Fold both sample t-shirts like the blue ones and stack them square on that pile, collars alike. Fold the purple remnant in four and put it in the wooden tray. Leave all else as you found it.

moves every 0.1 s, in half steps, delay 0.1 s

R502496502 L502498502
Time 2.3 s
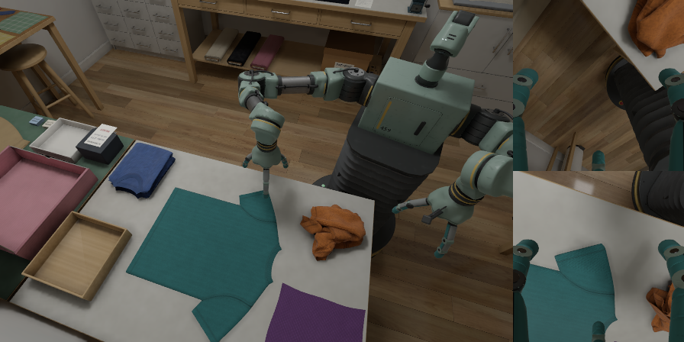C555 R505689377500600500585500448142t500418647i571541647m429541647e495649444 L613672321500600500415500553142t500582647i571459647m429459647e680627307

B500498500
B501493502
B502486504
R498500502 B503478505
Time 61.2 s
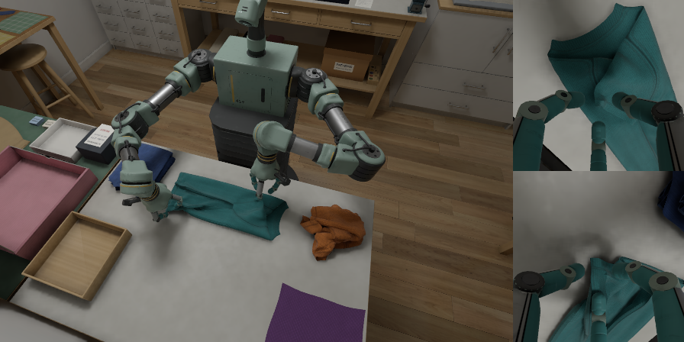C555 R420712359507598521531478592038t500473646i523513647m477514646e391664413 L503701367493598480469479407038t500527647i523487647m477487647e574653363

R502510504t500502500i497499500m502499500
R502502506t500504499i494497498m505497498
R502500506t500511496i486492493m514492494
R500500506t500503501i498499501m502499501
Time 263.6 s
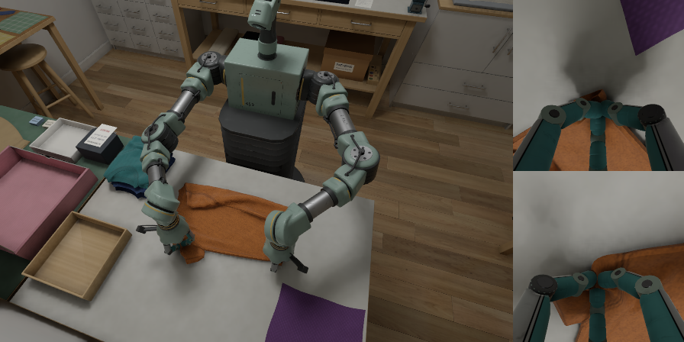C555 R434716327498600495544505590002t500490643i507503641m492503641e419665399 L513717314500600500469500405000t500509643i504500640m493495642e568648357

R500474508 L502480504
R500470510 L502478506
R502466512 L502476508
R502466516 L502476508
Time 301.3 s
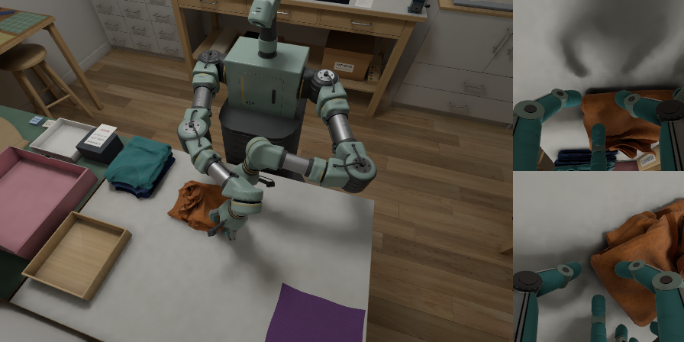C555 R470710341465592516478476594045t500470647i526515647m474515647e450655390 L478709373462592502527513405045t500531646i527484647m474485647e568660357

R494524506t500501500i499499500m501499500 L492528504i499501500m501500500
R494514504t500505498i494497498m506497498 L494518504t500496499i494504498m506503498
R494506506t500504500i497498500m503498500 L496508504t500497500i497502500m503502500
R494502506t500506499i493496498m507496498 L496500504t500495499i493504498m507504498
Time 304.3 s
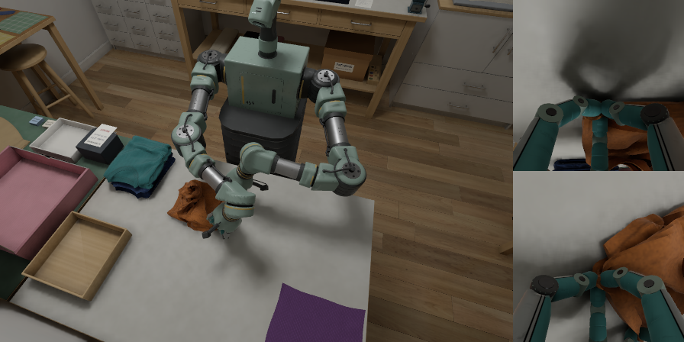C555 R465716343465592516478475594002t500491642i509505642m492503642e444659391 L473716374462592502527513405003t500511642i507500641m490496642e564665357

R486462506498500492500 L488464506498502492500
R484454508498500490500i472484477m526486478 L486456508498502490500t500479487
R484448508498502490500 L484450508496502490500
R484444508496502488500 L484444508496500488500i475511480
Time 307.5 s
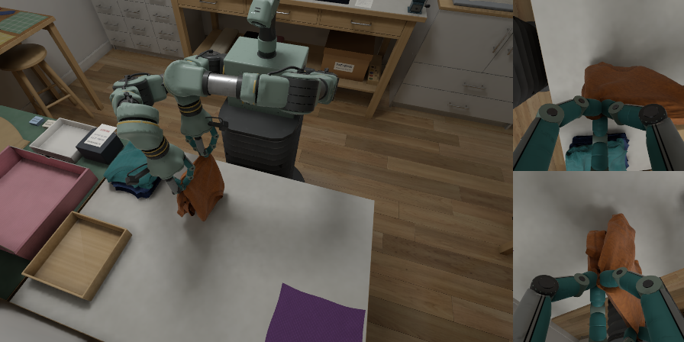C555 R446659348516599501488501599002t500491643i509504643m493503642e410627407 L459659378510599488511487401003t500510643i507500641m490497643e523605379

hold
L504498502
hold
hold
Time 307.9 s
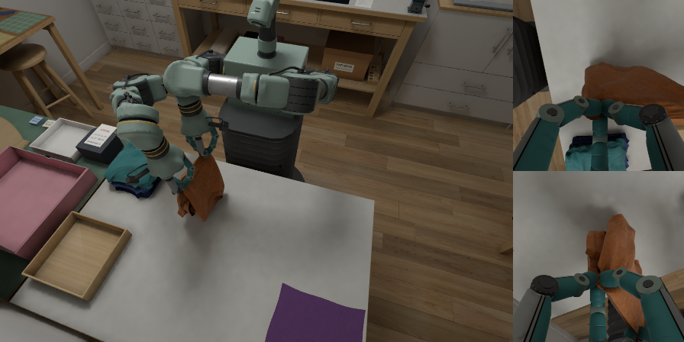C555 R446659348516599501488501599002t500491643i509504643m493503642e410627407 L459659377510599488511487401003t500510643i507500641m490497643e523606379

hold
hold
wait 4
R500488502498506498500 L508490500498508498500
R496480504496514496500 L512482496496516496500
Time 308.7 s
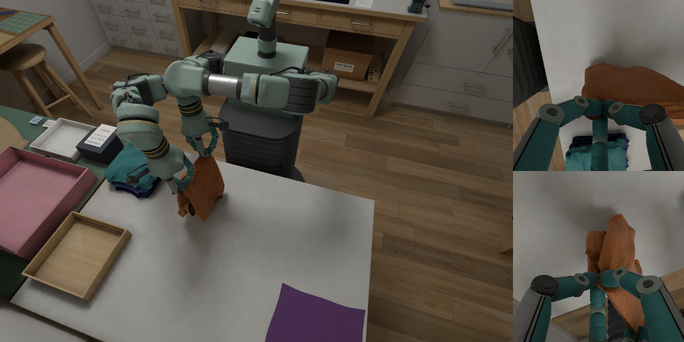C555 R446659348516599501488501599002t500491643i509504643m493503642e410627407 L459659377510599488511487401003t500510643i507500641m490497643e523606378

R492472504494520494500 L518472492494522494500
R492472504494524492500 L518470490494524492500
R492470502494528492500 L520468486494528492500
R492468502494530492500 L522468482494530490500
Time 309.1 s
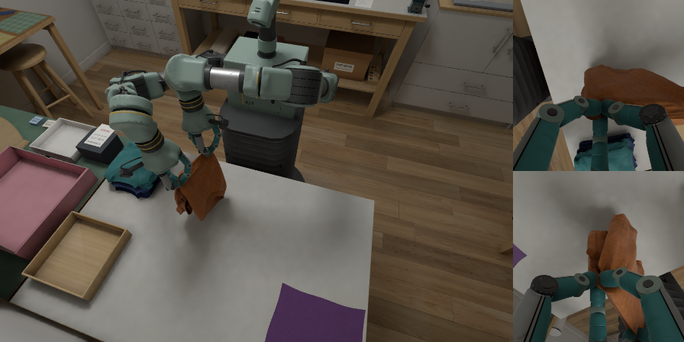C555 R444655348519598496500504600002t500491643i509504643m493503642e407626409 L461655376512598483497484401003t500510643i507500641m490497643e524602380

R490466500494532490500 L524466478494532490500
R492466500492534490500 L523468474492534490500i474511479
R494468498492536488500 L523468470492536490500m530514476
R494468496492538490500 L525470467490538490500
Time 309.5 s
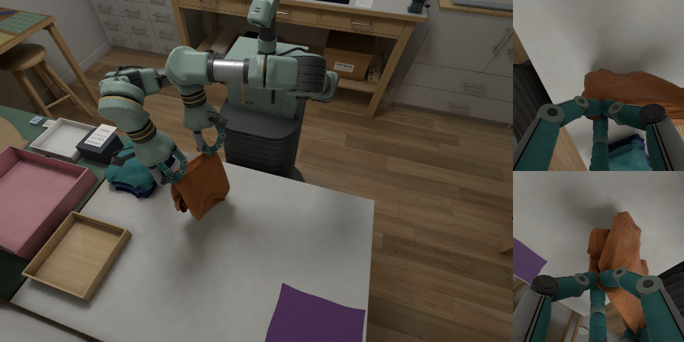C555 R442649348523596487521508598002t500491643i509504643m493503642e404624413 L465650371514596477476481405003t500510643i507500641m490497643e527597383

R498470494492538492500 L527468461490540490500
R500470492490540494500 L527470455490542492500
R502472488490542494500 L527472447490542494500
R502472486490542496500 L527474441492544496500
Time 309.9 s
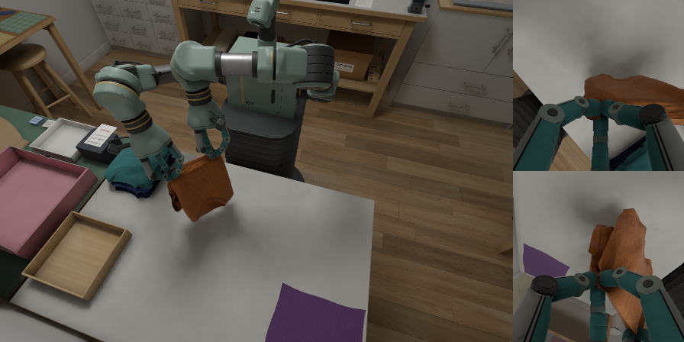C555 R442645346524594476544511589002t500491643i509504643m493503642e401622416 L469644363512594468453477415002t500510643i507500641m490497643e531593385

R502474482492542496500 L525474433490544496500m530514476
R502476480490542496500 L523476430490544496500
R502480478490542496500 L519480430490542496500
R500482476490542496500 L517482430492542496500
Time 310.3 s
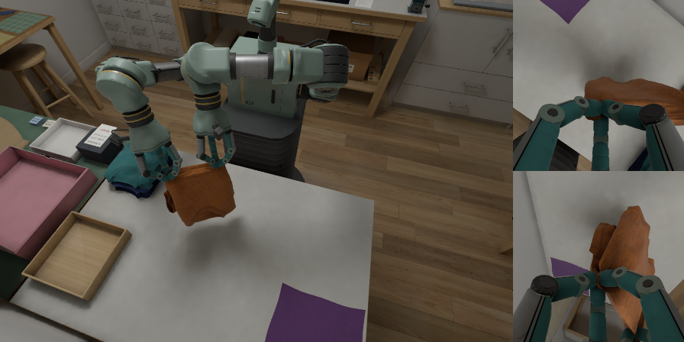C555 R441641342519592465566514574002t500491643i509504643m493503642e401619417 L472640351505592460431474432002t500510643i506500641m490498643e539592383

R500484476492542498500m526486478 L513486428492540498500
R501486472494540500500 L511486428494540500500
R503488470496540500500 L507490428494538500500
R503488468496538500500 L505490428496536500500
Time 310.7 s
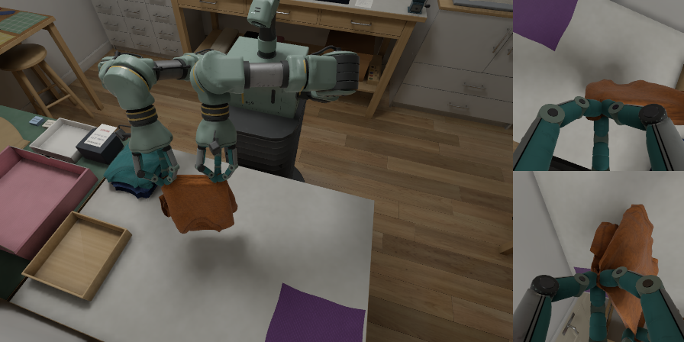C555 R441638337510590458582516554002t500491643i509504643m493503642e403616417 L474638338496590457416473453002t500510643i506500641m489498643e544594380

R503490468496536500500 L503490428496534502500
R501490470496534500500 L501492430496532502500
R501492470496532502500 L499494436496530502500
R501492472496530502500 L497494440496528500500
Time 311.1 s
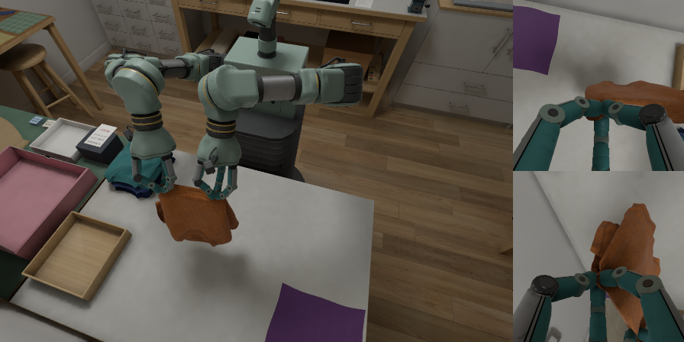C555 R441637331500589455592517534002t500491643i509504643m493503642e409613415 L474637325486589457408472472002t500510643i506501641m489498643e547598376

R501494472496526502500 L497496446496524500500
R502496478496522500500 L495496452496520500500
R502496486 L497498470498514502500
hold
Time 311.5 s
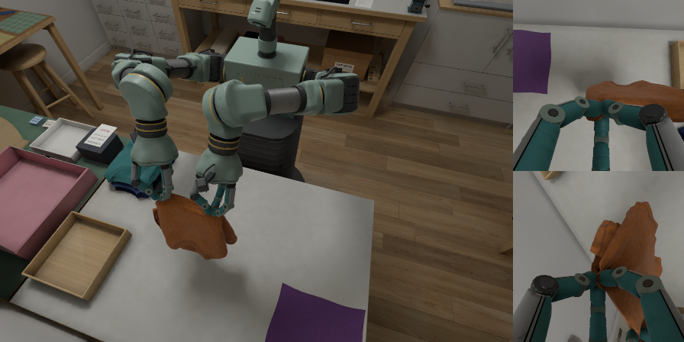C555 R441636325493588453597518519002t500491643i509504643m493503642e415611412 L473637315480588458405472486002t500510643i506501641m489498643e545602373

R500496502
hold
hold
hold
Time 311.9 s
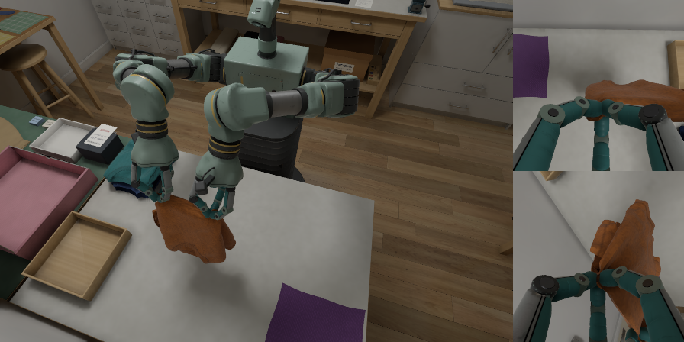C555 R441636325492588453597518518001t500491643i509504643m493503642e416611411 L473636314478588458405471488002t500510643i506501641m489498643e545603373

hold
hold
hold
hold
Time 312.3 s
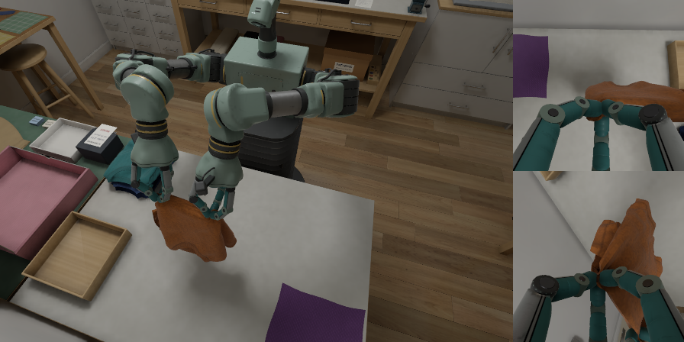C555 R441636325492588453597518518001t500491643i509504643m493503642e416611411 L472637314478588458405471488002t500510643i506501641m489498643e545603373

hold
hold
hold
hold
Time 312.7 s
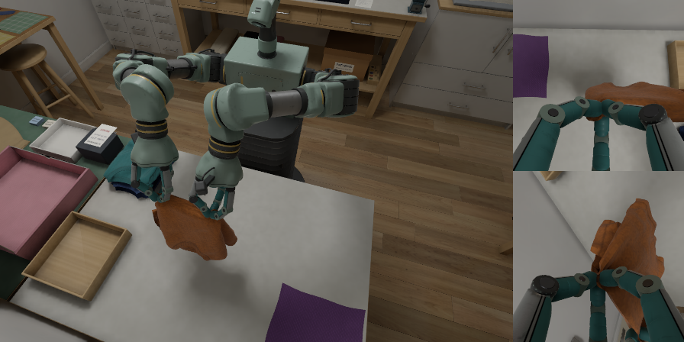C555 R441636325492588453597518518001t500491643i509504643m493503642e416611411 L472637314478588458405471488002t500510643i506501641m489498643e545603373

hold
hold
hold
hold
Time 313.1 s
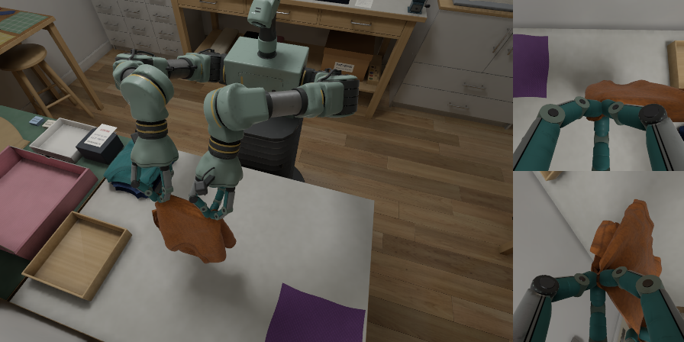C555 R441636325492588453597518518001t500491643i509504643m493503642e416611411 L472637314478588458405471488002t500510643i506501641m489498643e545603373

hold
hold
hold
hold
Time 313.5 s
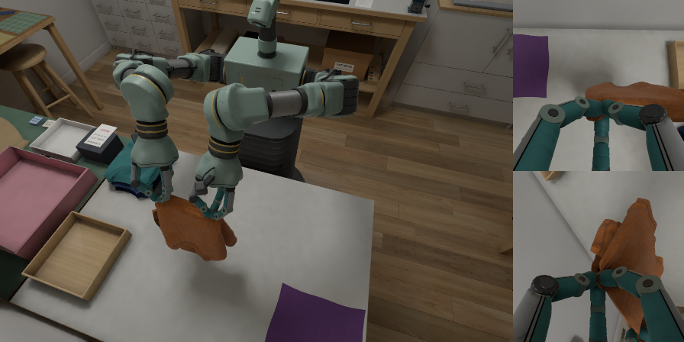C555 R441636325492588453597518518001t500491643i509504643m493503642e416611411 L472637314478588458405471488002t500510643i506501641m489498643e545603373

hold
hold
hold
hold
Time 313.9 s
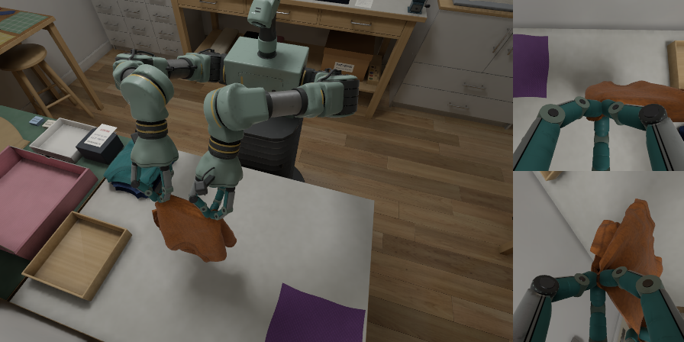C555 R441636325492588453597518518001t500491643i509504643m493503642e416611411 L472637314478588458405471488002t500510643i506501641m489498643e545603373

hold
hold
hold
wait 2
B500499500
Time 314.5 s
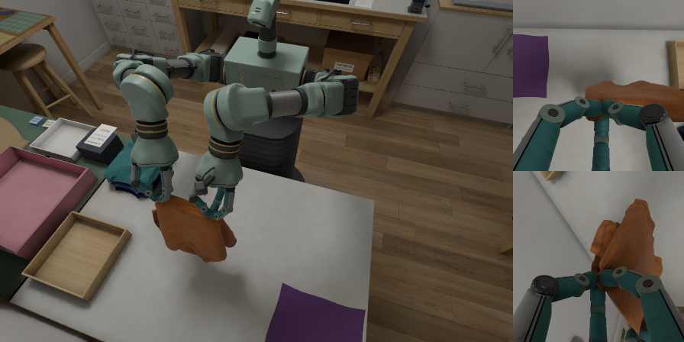C555 R441636325492588453597518518001t500491643i509504643m493503642e416611411 L472637314478588458405471488002t500510643i506501641m489498643e545603373

B498494500
B496485500
B493475500
L492494510498500498500 B490465500
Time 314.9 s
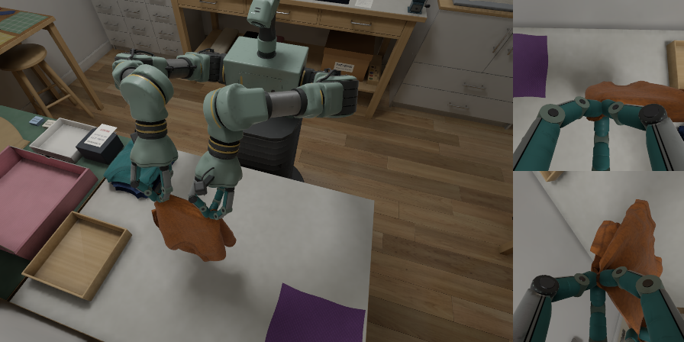C555 R440636326492588453597518518001t500491643i509504643m493503642e414611413 L472637315478588458405470488002t500510643i506501641m489498643e543603374

B487456500
B485448500
B483442500
B481437500
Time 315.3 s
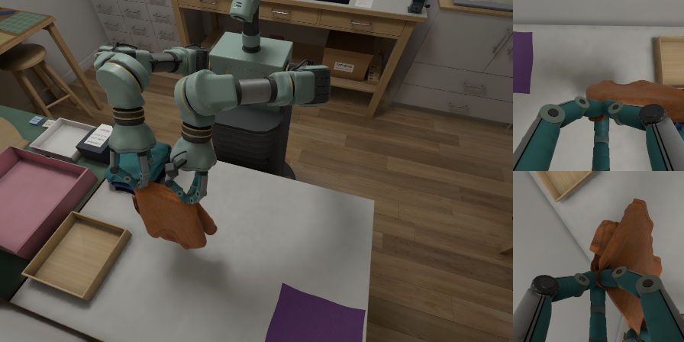C555 R424636336492588453597518518001t500491643i509504643m493503642e398611423 L456636326479588458405471488002t500510643i506501641m489498643e527603384

B481433501
B480432501
L498498502 B480432500
B480433499
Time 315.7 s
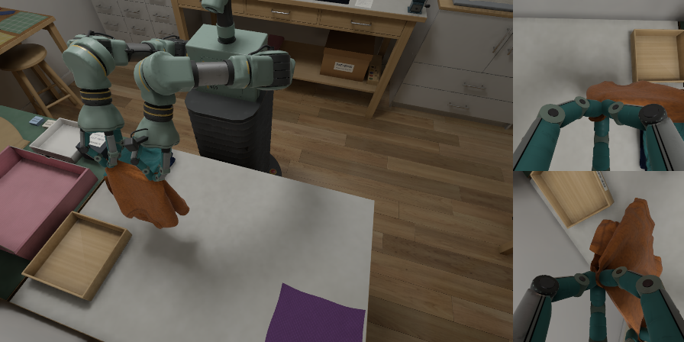C555 R401636352492588453597518518001t500491643i509504643m493503642e376611438 L433636341479588458405471488002t500510643i506501641m489498643e505603400

B482435500
B483440500
B485446500
B486454500
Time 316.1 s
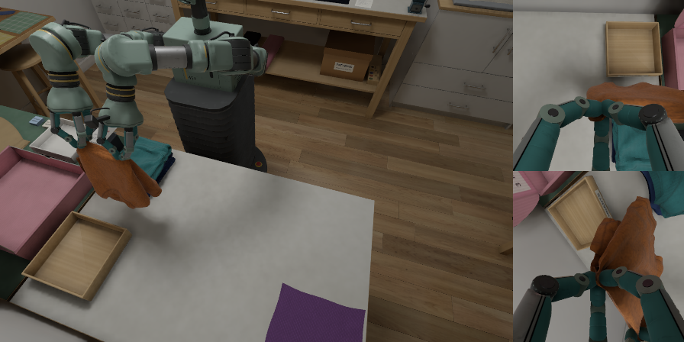C555 R377636368493588453597518518001t500491643i509504643m493503642e353611454 L409636357479588457405471488002t500510643i506501641m489498643e481603416

L510498500 B489462501
B492472500
B495482500
B497492500
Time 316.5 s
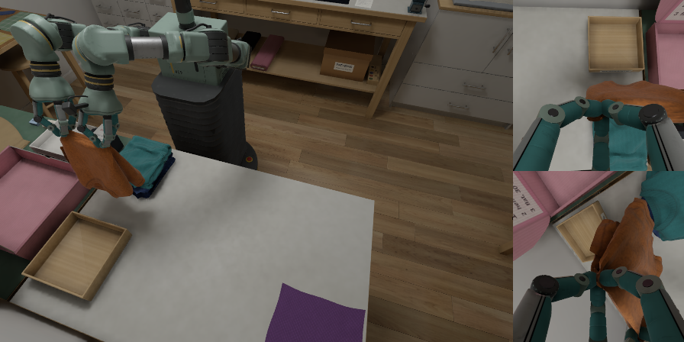C555 R363636378493588453597518518001t500491643i509504643m493503642e339611463 L395636367479588457405471488002t500510643i506501641m489498643e468603425

hold
hold
hold
hold
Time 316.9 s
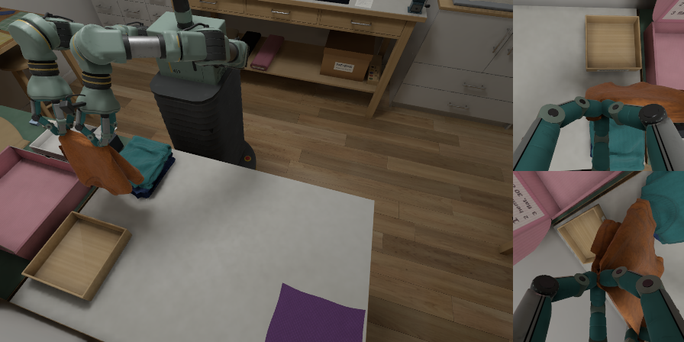C555 R363636379492588453597518518001t500491643i509504643m493503642e337611465 L394637368479588458405471488002t500510643i506501641m489498643e466603427

hold
hold
hold
hold
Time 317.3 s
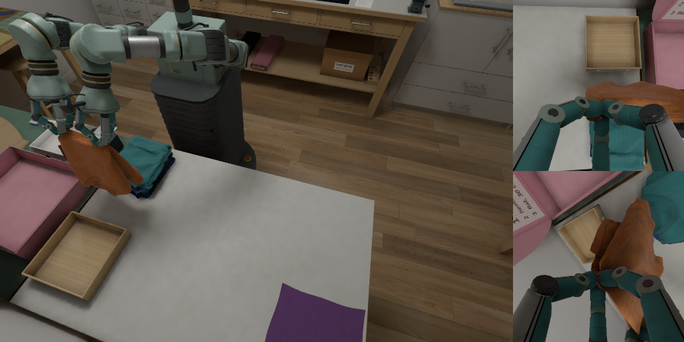C555 R362636379492588453597518518001t500491643i509504643m493503642e337611465 L393636368479588458405471488002t500510643i506501641m489498643e466603427

hold
hold
hold
hold
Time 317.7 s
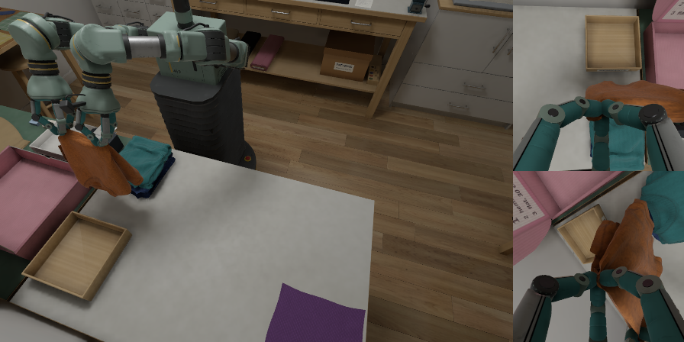C555 R362636379492588453597518518001t500491643i509504643m493503642e337611465 L394637368479588458405471488002t500510643i506501641m489498643e466603427

hold
hold
hold
hold
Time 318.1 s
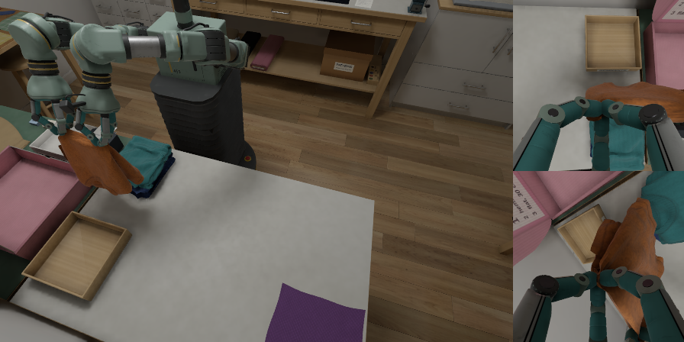C555 R362636379492588453597518518001t500491643i509504643m493503642e337611465 L394637368479588458405471488002t500510643i506501641m489498643e466603427

hold
hold
hold
hold
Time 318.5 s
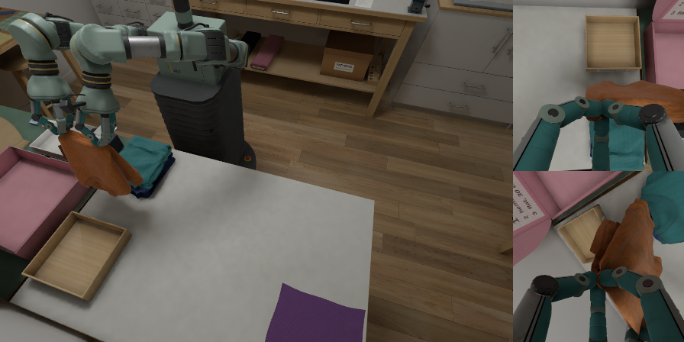C555 R362636379492588453597518518001t500491643i509504643m493503642e337611465 L394637368479588458405471488002t500510643i506501641m489498643e466603427

hold
hold
R494504492 L494504492
R488510480 L488510482
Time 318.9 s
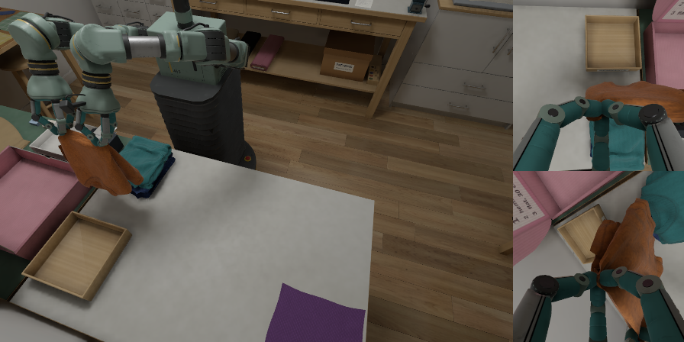C555 R362636379492588453597518518001t500491643i509504643m493503642e337611465 L394637368479588458405471488002t500510643i506501641m489498643e466603427

R483518472502502500500 L481518474502500500500
R481522474 L481522474
R486524480 L484524482
R488526488 L490526490500502500500
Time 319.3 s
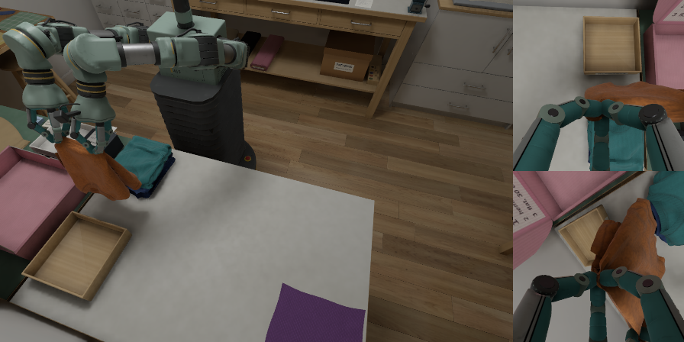C555 R359640374492589454597518518001t500491643i509504643m493503642e339613462 L390640363479589459405471487002t500510643i506501641m489498643e460606426

R496528500502500500500 L496526502
R502528512 L504530512
R508528524 L511528526500500500500
R511526536 L515526536
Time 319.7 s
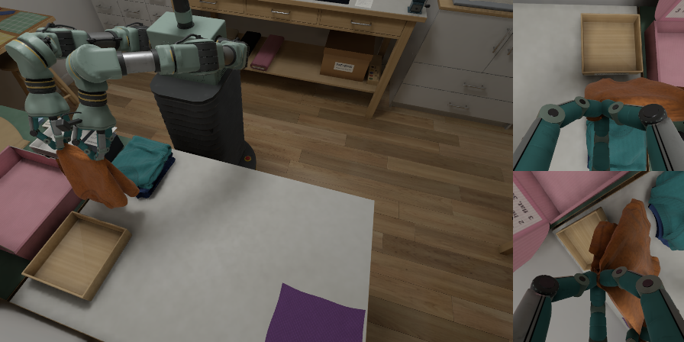C555 R358645373492589455597518518001t500491643i509504643m493503642e338617461 L389646363479589459405471488002t500510643i506501641m489498643e460609425

R515522546498500500500 L517520546
R515516550 L517516550
R517512554 L519512554498500500500
R519510554 L519512554
